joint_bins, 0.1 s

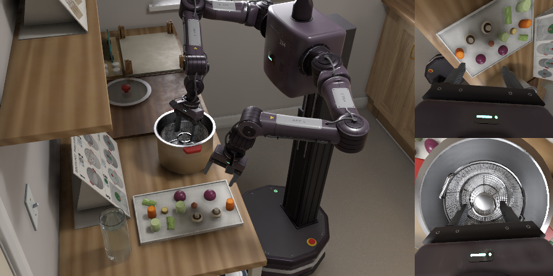R joints 101 19 -113 99 -60 -5 -37, 501 -17 123, 23 11 -97, 43 -90 0, 73. L joints 75 73 -78 110 -70 -2 -3, 486 286 160, 25 -24 -94, 74 -58 34, 84. Torso joints 811. Base. Camera 944 1296 1263, -29 -71 -64, -93 37 1

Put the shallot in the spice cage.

135 134 133 135 121 133 131 170 132 108 119 108 121 124 121 119 128 128 128 128
